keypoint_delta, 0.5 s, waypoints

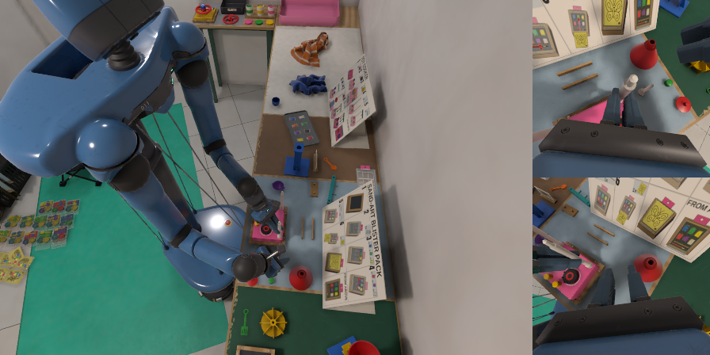R 30 1037 333, 52 76 39, 59 0 -80, 26. L 17 1079 459, 50 75 -43, -66 0 -75, 11. Base. Camera 1191, -2 84 55, 100 3 0

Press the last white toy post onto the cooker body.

R501501499500500500500500500 L502500498491503494504502510 B500500500
